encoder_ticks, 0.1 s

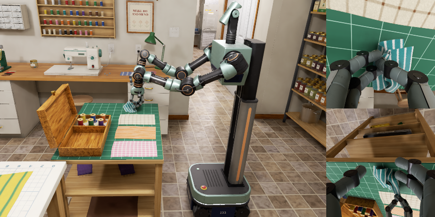R joints 47 2 76 18 -106 -168, 673 -185 977, 27 27 -92, -96 13 -24, 45, tips 0 -31 145, 12 30 147, -12 30 146. L joints 52 -16 53 0 -98 -161, 662 45 909, 9 -20 -98, 99 14 7, 0, tips 0 1 142, 12 -7 145, -12 5 144. Torso joints 699. Base. Camera 602 1663 1582, -7 -92 -40, -100 6 3
2582,2065,2907,2252,846,139,45,0,-31,145,12,30,147,-12,30,146,2637,1867,2655,2051,929,222,0,0,1,142,12,-7,145,-12,5,144,699,0,0,2048

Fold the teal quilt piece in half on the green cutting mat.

2582,2065,2907,2252,846,139,44,0,-31,145,12,30,147,-12,30,146,2639,1870,2634,2031,915,220,0,0,-11,135,12,5,140,-12,16,138,699,0,0,2048
